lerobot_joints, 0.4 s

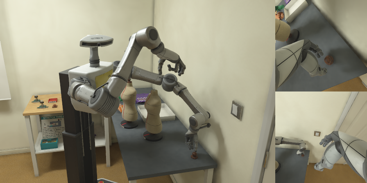R joints 82 57 -22 109 93 -97 61, 590 -146 677, -12 37 -92, 95 31 0, 77, tips 11 4 134, 26 97 135, 7 98 135, -11 43 71. L joints 78 28 -109 46 -73 73 -21, 694 172 72, 22 -28 -94, 59 -73 35, 50, tips 13 -18 134, 25 -84 135, 7 -83 135, -11 -44 71. Torso joints 804. Base. Camera 893 -1259 985, -37 86 -34, 92 39 0
{"right_j1.pos": 81.5, "right_j2.pos": 57.0, "right_j3.pos": -21.7, "right_j4.pos": 109.5, "right_j5.pos": 92.7, "right_j6.pos": -96.8, "right_j7.pos": 60.7, "right_grip.pos": 74, "right_thumb_x.pos": 11.0, "right_thumb_y.pos": 4.3, "right_thumb_z.pos": 134.2, "right_index_x.pos": 25.9, "right_index_y.pos": 97.2, "right_index_z.pos": 135.4, "right_middle_x.pos": 7.0, "right_middle_y.pos": 98.0, "right_middle_z.pos": 135.5, "right_ring_x.pos": -11.0, "right_ring_y.pos": 43.3, "right_ring_z.pos": 71.0, "left_j1.pos": 78.3, "left_j2.pos": 28.2, "left_j3.pos": -109.2, "left_j4.pos": 45.6, "left_j5.pos": -73.2, "left_j6.pos": 72.7, "left_j7.pos": -21.1, "left_grip.pos": 48, "left_thumb_x.pos": 13.2, "left_thumb_y.pos": -17.7, "left_thumb_z.pos": 133.7, "left_index_x.pos": 25.3, "left_index_y.pos": -83.9, "left_index_z.pos": 135.1, "left_middle_x.pos": 7.1, "left_middle_y.pos": -83.2, "left_middle_z.pos": 135.1, "left_ring_x.pos": -11.2, "left_ring_y.pos": -43.6, "left_ring_z.pos": 71.5, "t1.pos": 803.6, "forward.pos": 0.0, "left.pos": 0.0, "turn_left.pos": 0.0}

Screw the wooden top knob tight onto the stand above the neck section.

{"right_j1.pos": 81.5, "right_j2.pos": 57.0, "right_j3.pos": -21.6, "right_j4.pos": 109.6, "right_j5.pos": 92.7, "right_j6.pos": -96.8, "right_j7.pos": 60.8, "right_grip.pos": 75, "right_thumb_x.pos": 11.2, "right_thumb_y.pos": 3.6, "right_thumb_z.pos": 134.2, "right_index_x.pos": 25.9, "right_index_y.pos": 97.4, "right_index_z.pos": 135.4, "right_middle_x.pos": 7.0, "right_middle_y.pos": 98.2, "right_middle_z.pos": 135.5, "right_ring_x.pos": -11.0, "right_ring_y.pos": 43.4, "right_ring_z.pos": 70.7, "left_j1.pos": 73.9, "left_j2.pos": 23.8, "left_j3.pos": -109.2, "left_j4.pos": 35.4, "left_j5.pos": -73.1, "left_j6.pos": 71.5, "left_j7.pos": -26.2, "left_grip.pos": 48, "left_thumb_x.pos": 12.7, "left_thumb_y.pos": -17.7, "left_thumb_z.pos": 133.6, "left_index_x.pos": 25.3, "left_index_y.pos": -84.0, "left_index_z.pos": 135.1, "left_middle_x.pos": 7.1, "left_middle_y.pos": -83.8, "left_middle_z.pos": 134.8, "left_ring_x.pos": -11.2, "left_ring_y.pos": -43.6, "left_ring_z.pos": 71.5, "t1.pos": 803.7, "forward.pos": 0.1, "left.pos": 0.0, "turn_left.pos": 0.0}
